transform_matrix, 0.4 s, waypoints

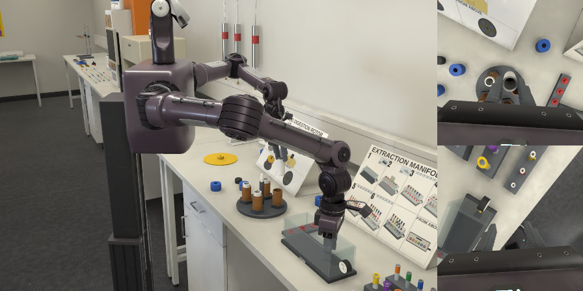R 556 -303 143, 0 0 -100, -37 -93 0, 53. L 451 275 205, 17 17 -97, 71 -70 0, 28. Base. Camera 355 -1365 810, -9 94 -32, 100 9 -2
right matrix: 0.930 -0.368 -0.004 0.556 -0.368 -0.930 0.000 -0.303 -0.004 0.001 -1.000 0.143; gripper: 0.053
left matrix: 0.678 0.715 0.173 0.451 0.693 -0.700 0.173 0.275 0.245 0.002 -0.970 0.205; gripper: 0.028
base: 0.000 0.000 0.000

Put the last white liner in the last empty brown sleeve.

right matrix: 0.925 -0.380 0.002 0.556 -0.380 -0.925 0.002 -0.304 0.001 -0.002 -1.000 0.142
left matrix: 0.930 0.283 0.234 0.439 0.274 -0.959 0.070 0.239 0.244 -0.001 -0.970 0.195; gripper: 0.000
